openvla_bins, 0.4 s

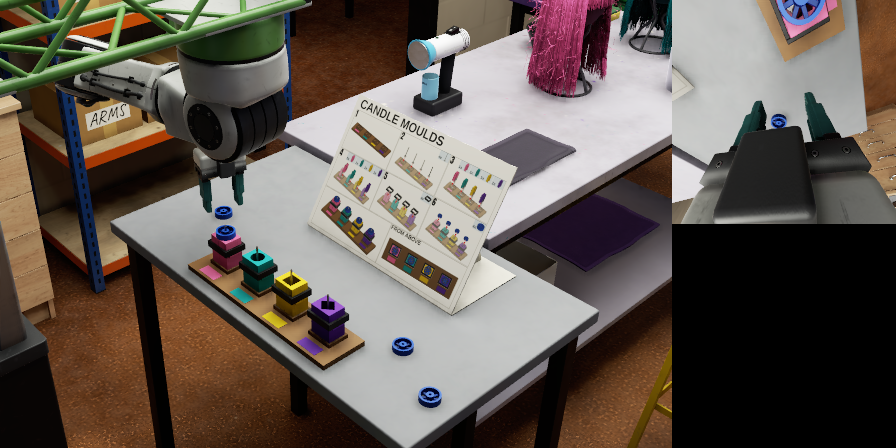R -233 -47 1896, 0 85 53, -90 23 -37, 57. Base. Camera 1944, 0 -84 -54

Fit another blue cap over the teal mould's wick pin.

119 116 191 128 160 148 154 128 128 128
